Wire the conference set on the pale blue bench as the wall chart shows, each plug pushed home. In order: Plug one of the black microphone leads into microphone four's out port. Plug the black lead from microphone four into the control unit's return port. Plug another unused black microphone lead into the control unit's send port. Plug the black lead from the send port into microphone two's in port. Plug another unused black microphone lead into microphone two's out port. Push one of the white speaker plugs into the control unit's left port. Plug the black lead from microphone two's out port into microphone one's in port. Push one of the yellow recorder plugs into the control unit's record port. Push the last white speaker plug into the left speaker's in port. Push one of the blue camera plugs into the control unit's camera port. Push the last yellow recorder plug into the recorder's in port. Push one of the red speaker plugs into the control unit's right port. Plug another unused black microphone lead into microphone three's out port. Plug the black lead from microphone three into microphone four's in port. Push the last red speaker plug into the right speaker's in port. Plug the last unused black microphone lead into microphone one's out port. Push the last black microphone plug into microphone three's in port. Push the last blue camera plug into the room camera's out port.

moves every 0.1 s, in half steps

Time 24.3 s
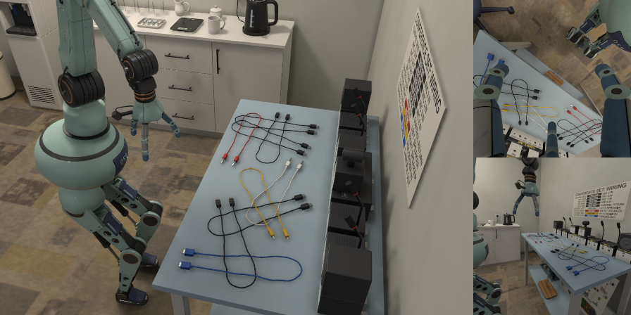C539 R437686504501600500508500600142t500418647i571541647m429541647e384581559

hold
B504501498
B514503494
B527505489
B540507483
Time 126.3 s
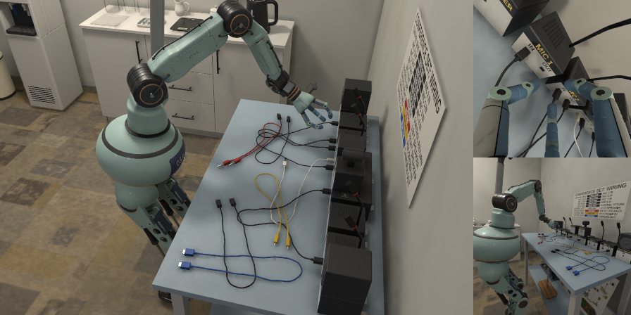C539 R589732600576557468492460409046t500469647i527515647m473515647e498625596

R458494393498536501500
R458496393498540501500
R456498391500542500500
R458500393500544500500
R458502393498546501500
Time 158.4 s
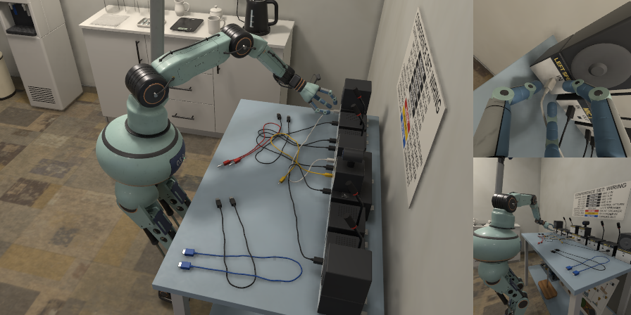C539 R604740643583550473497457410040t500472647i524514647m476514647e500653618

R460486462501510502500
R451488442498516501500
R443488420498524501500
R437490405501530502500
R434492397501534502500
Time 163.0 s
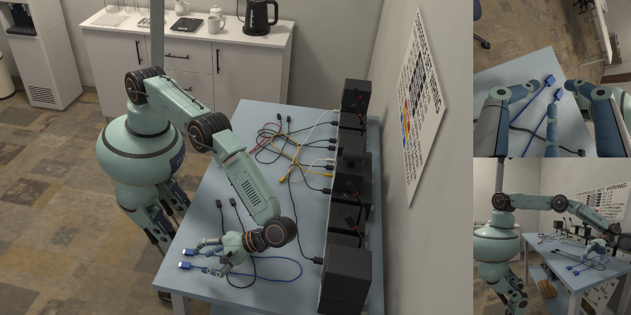C539 R479741435418557509481459589046t500469647i527516647m473516647e482671494

R494500502t500503499i497498499m503498499
R488498504t500507498i492495497m508495497
R480498507t500503499i497498499m503498499
R471500508500502500500t500506499i493496498m507496498
R455506513499504498500t500499501i501500501m499501501
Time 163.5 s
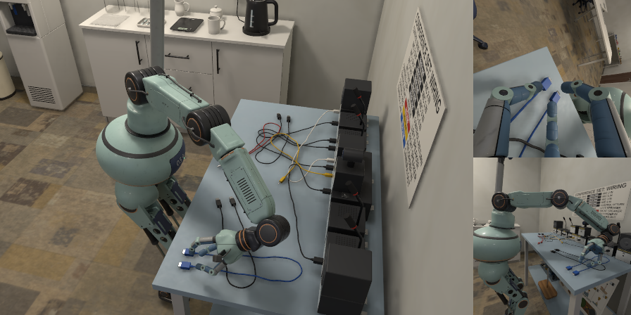C539 R473741437418557510482459589032t500475645i520512645m479512645e481665493

R443516516499504498500t500504499i495497499m505497499
R459526512500504500500t500499500i501501501m499501501
R483534504t500506498i494496498m506496498
R497532500t500500501i500500501m500500501
R500526500t500505499i493496498m507496498
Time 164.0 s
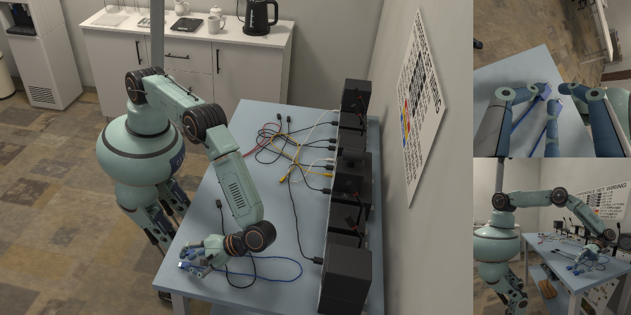C539 R466748439419557512484459590026t500478645i518510645m482510645e479662492

R500516500t500499501i500500501m499500501
R500512500t500505498i493496497m507496497
R500512500t500497502i505503503m495503503
R500514500m493503503
R500512500t500496502i507504503m490503504
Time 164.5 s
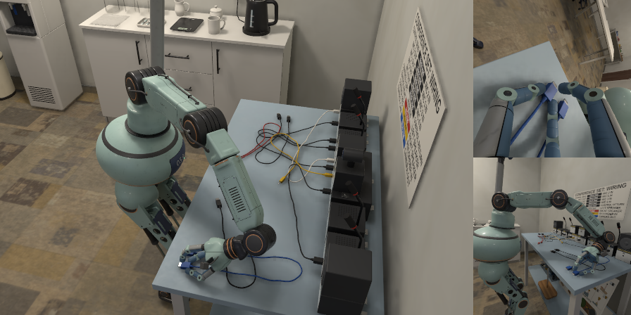C539 R466751438419557511484459590026t500480645i519511646m482512646e479666491

Rm495501501
Rt500507502i495497500m502497501
R500508503502500499500i495497500
Rt500500501m502497501
Rt500495500i495497500m497498500
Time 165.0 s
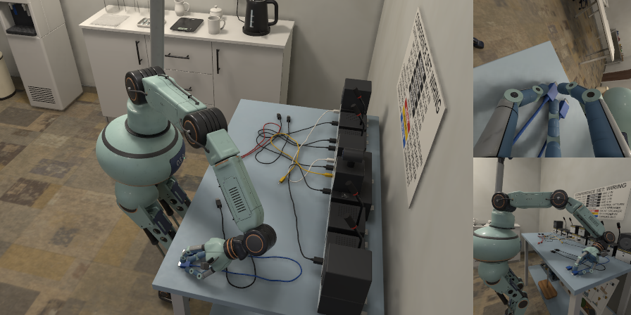C539 R466752439419557512484459590021t500484646i516509647m484513647e479666492

Rt500504499i496498499m503494498
Rt500510497i490494494m510490494
R500506500t500516494i485491490m517486490
Rt500515493i485491490m519484489
Ri491495494m518483488
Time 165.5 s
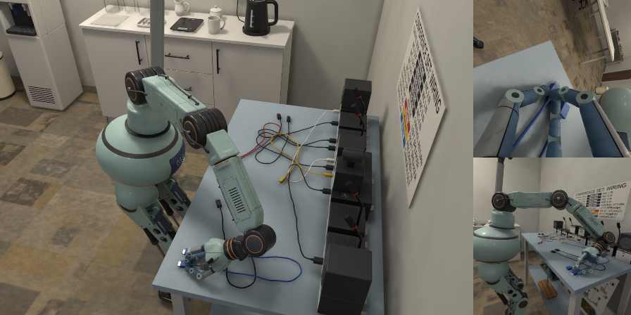C539 R466752438419557512484459590008t500488646i503501640m486515647e479666491

Ri495498497m517481488
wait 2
R503486505500498500500
R511468512500494500500m516481488
R527456527500482500500t500511494i498500499m513482490
R544454545501470502500t500509496i501502501m510483493
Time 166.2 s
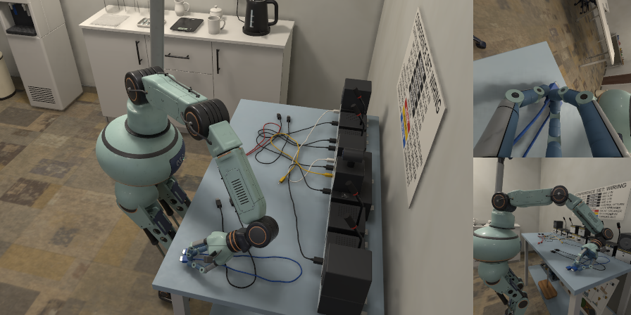C539 R469747441418557506478459589008t500487646i502501639m486515646e482658495

R560458560501458502500t500510495i500501501m511483492
R572468569500450500500i501502501m510483492
R569478569500448500500t500509496i502501502m508485494
R565484567501446502500t500507497i505502503m506487496
R559490561501446502500
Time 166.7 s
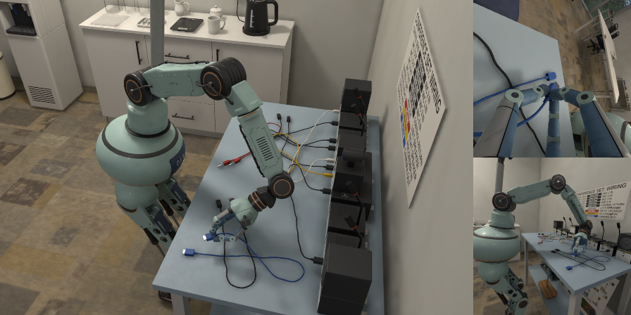C539 R487739458423556469441459570011t500485647i504503642m484513647e493637515

R558492560500446500500i503501501
R555494556500446500500t500509496i499499499m509487494
R551496554500446500500t500508496i499499499m509488494
R550498553500446500500t500510495i498499498m511487492
R550500553500444500500t500508496i500501500m509489494
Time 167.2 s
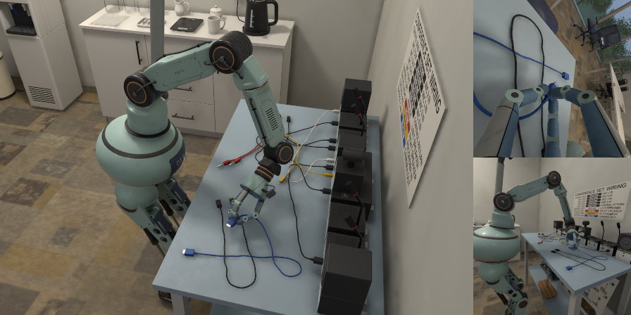C539 R503737472449555434414459531012t500485647i506503642m484512647e497626534

R547500552500446500500i501501501m508489495
R546500551500446500500t500509495i500500501m509488494
R547500548500446500500t500508496i502500501m508490495
R547502548500444500500t500509496i499499499m510489494
R545502546499446498500i500500499m509489495
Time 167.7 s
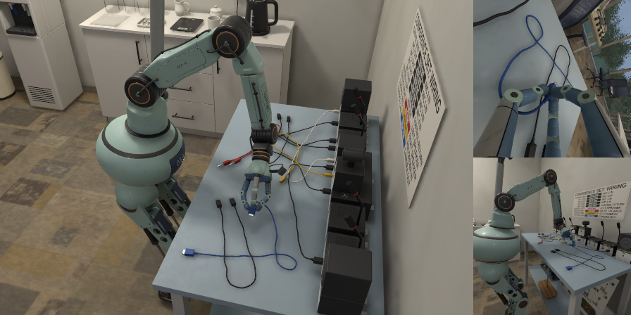C539 R517737485489554417410458485012t500485647i506503642m484512647e498620546

R547502548499444498500t500510496i498499499m511488494
R547502545500446500500t500512494i497498498m512487492
R548502547500446500500t500513494i495497497m514486491
R550502546499444498500t500515493i494497497m516485490
R551502544499444498500t500516492i494497496m517483488
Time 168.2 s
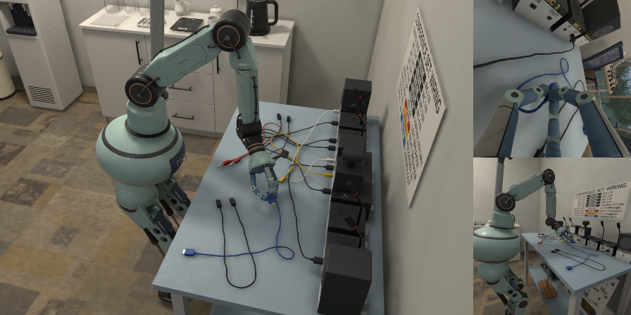C539 R532737499532553422430458443008t500486646i502501639m485513647e498618551

R554504545500444497500t500515492
R560504546500444497500
R563504546499444498500i497498498
R567506545499444498500
R574508545500444497500
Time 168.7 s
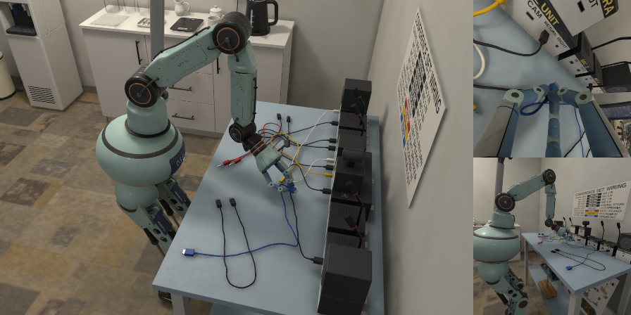C539 R549739512567552448467457416007t500486646i501501639m485513647e498619548

R583510547500444497500
R580512539500452497500
R574510528500462497500
R560510516500474497500
R545510505500486497500m516481489
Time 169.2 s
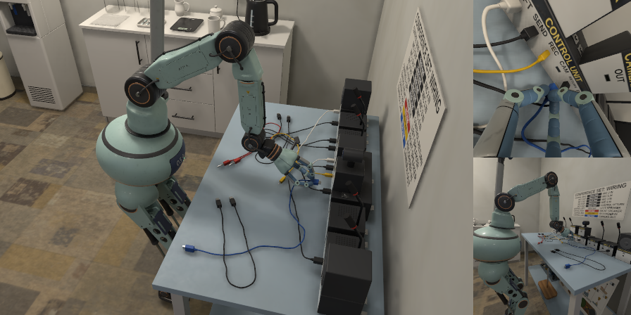C539 R569742523583551477501458409007t500486646i501500639m485513647e500624544

R532508499
R520506498500498500500t500510495i502501502m510484493
R512504496t500512495m513488493
R508502497i501501501
Rt500510496i503502502m511489494
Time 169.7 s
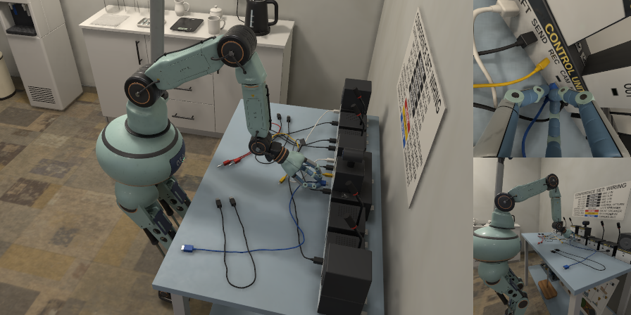C539 R575743523584551480504458410008t500486647i502501640m486514647e502627543

R500500500t500509496m509488495
Rt500510495i501500501m510487494
Rt500508497i502501502m507489496
hold
Ri502501501
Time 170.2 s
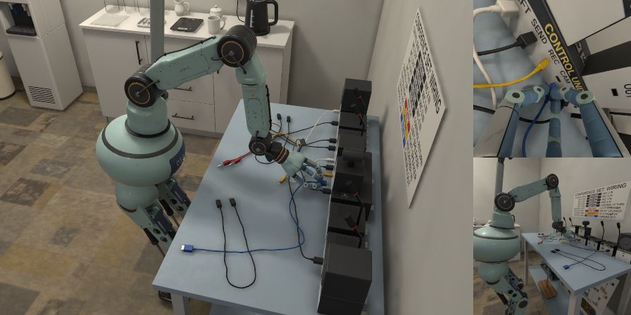C539 R575743523584551480504458410011t500486647i505503643m486515647e502627543

Rm506489496
R506500501511502502500t500507497i502501501m506490497
R511500502520506503500i502501501m505490497
R510500500514504502500
Rt500506497i502501501
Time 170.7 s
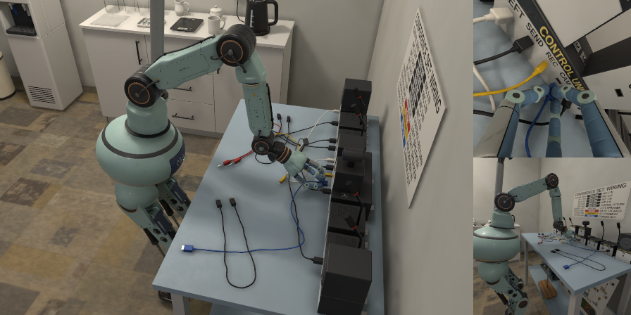C539 R576743524583554482502466406013t500486647i507504644m486515647e501626543

R500498500503500500500m505491497
hold
R500500500
Rm505490497
R503500500m506490497
